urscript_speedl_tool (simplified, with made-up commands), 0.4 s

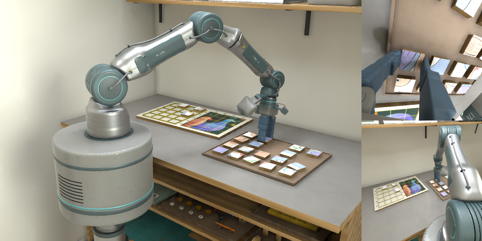R 335 623 1563, -13 98 -16, -64 -21 -74, 46. Base. Camera 652, 0 33 94, 100 0 0

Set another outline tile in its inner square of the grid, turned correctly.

speedl(in_tool([-0.001, 0.004, -0.023, 0.00, 0.00, 0.00]), a=5)
rq_move(142)
set_base([0.000, 0.000, 0.000])
